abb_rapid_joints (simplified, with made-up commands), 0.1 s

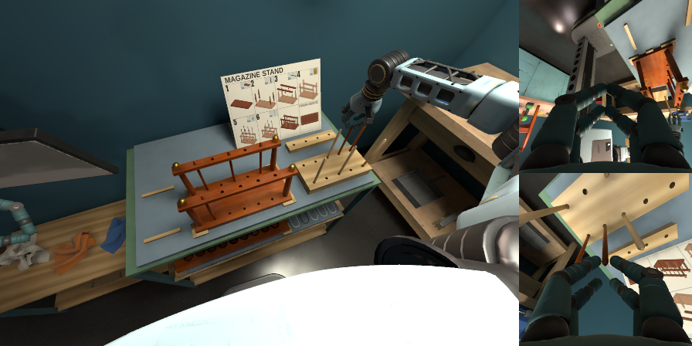R joints 92 71 -102 81 83 -70 -51, 533 -485 1002, 20 -12 -97, 44 90 -2, 11, tips 19 -13 131, 19 14 131, -19 13 131, -19 -13 131. L joints 118 88 -117 96 -54 104 -18, 346 382 1104, -30 -53 -79, 87 -50 0, 0, tips 19 8 130, 19 -5 130, -19 -7 131, -19 6 130. Torso joints 785. Base. Head -16 57. Camera 121 -20 1472, 53 -15 -84, -28 -96 0
T_ROB_R: MoveAbsJ [91.5,70.5,-101.8,81.2,82.6,-69.8,-51.3], v10, fine, tool0;
T_ROB_R: g_MoveTo 10.6;
T_ROB_R: Set_thumb [18.6,-13.3,131.0];
T_ROB_R: Set_index [18.6,13.5,131.2];
T_ROB_R: Set_middle [-18.6,13.4,131.2];
T_ROB_R: Set_ring [-18.6,-12.9,131.3];
T_ROB_L: MoveAbsJ [117.8,88.3,-117.5,95.8,-53.7,103.6,-18.2], v10, fine, tool0;
T_ROB_L: g_MoveTo 0.0;
T_ROB_L: Set_thumb [18.8,8.2,130.2];
T_ROB_L: Set_index [18.6,-4.9,130.2];
T_ROB_L: Set_middle [-18.6,-7.3,130.6];
T_ROB_L: Set_ring [-18.6,5.8,130.4];
Set_torso [785.3];
Set_base [0.0,0.0,0.0];
Set_head [-16.2,56.7];

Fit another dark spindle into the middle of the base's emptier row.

T_ROB_R: MoveAbsJ [91.5,70.3,-101.8,81.0,82.7,-69.8,-51.3], v10, fine, tool0;
T_ROB_R: g_MoveTo 2.3;
T_ROB_R: Set_thumb [18.6,-8.4,131.0];
T_ROB_R: Set_index [18.6,8.6,131.2];
T_ROB_R: Set_middle [-18.6,8.6,131.2];
T_ROB_R: Set_ring [-18.6,-7.0,131.3];
T_ROB_L: Set_thumb [18.8,5.9,129.3];
T_ROB_L: Set_index [18.6,-1.3,129.3];
T_ROB_L: Set_middle [-18.6,-4.4,128.6];
T_ROB_L: Set_ring [-18.6,2.8,129.0];
Set_base [0.0,0.1,0.0];
